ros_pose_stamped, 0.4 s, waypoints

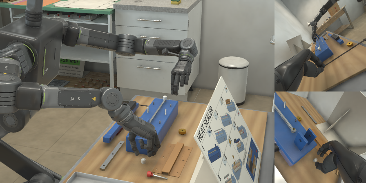R 545 -352 53, 0 0 -100, 98 19 0, 24, tips 15 28 124, 24 67 125, 6 66 125, -10 41 66, -22 39 60. L 603 118 69, -6 -37 -93, 15 91 -38, 0, tips 13 -42 124, 24 -48 125, 6 -53 124, -10 -42 60, -22 -41 54. Base. Camera 736 -1506 753, -16 91 -39, 98 17 -1
right_pose: {position: {x: 0.5453, y: -0.3525, z: 0.0530}, orientation: {x: -0.637, y: -0.771, z: 0.000, w: 0.001}}
right_gripper: {position: 0.0240}
right_thumb: {thumb_x: 0.0148, thumb_y: 0.0276, thumb_z: 0.1241}
right_index: {index_x: 0.0242, index_y: 0.0668, index_z: 0.1250}
right_middle: {middle_x: 0.0064, middle_y: 0.0663, middle_z: 0.1250}
right_ring: {ring_x: -0.0103, ring_y: 0.0405, ring_z: 0.0656}
right_little: {little_x: -0.0216, little_y: 0.0392, little_z: 0.0598}
left_pose: {position: {x: 0.6031, y: 0.1182, z: 0.0694}, orientation: {x: -0.078, y: -0.978, z: 0.191, w: 0.018}}
left_gripper: {position: 0.0000}
left_thumb: {thumb_x: 0.0134, thumb_y: -0.0417, thumb_z: 0.1238}
left_index: {index_x: 0.0237, index_y: -0.0477, index_z: 0.1248}
left_middle: {middle_x: 0.0060, middle_y: -0.0526, middle_z: 0.1244}
left_ring: {ring_x: -0.0102, ring_y: -0.0416, ring_z: 0.0602}
left_little: {little_x: -0.0217, little_y: -0.0405, little_z: 0.0545}
base: {forward: 0.0000, left: 0.0000, turn_left: 0.000}

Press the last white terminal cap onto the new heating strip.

right_pose: {position: {x: 0.5443, y: -0.3513, z: 0.0449}, orientation: {x: -0.637, y: -0.771, z: 0.000, w: 0.001}}
right_thumb: {thumb_x: 0.0147, thumb_y: 0.0277, thumb_z: 0.1241}
right_index: {index_x: 0.0242, index_y: 0.0674, index_z: 0.1255}
right_middle: {middle_x: 0.0064, middle_y: 0.0664, middle_z: 0.1255}
right_ring: {ring_x: -0.0104, ring_y: 0.0406, ring_z: 0.0656}
right_little: {little_x: -0.0213, little_y: 0.0388, little_z: 0.0595}
left_pose: {position: {x: 0.6032, y: 0.1182, z: 0.0694}, orientation: {x: -0.078, y: -0.978, z: 0.192, w: 0.018}}
left_thumb: {thumb_x: 0.0146, thumb_y: -0.0446, thumb_z: 0.1227}
left_index: {index_x: 0.0238, index_y: -0.0490, index_z: 0.1249}
left_middle: {middle_x: 0.0059, middle_y: -0.0518, middle_z: 0.1240}
left_ring: {ring_x: -0.0103, ring_y: -0.0415, ring_z: 0.0594}
left_little: {little_x: -0.0207, little_y: -0.0406, little_z: 0.0540}
base: {forward: 0.0001, left: -0.0001, turn_left: 0.000}
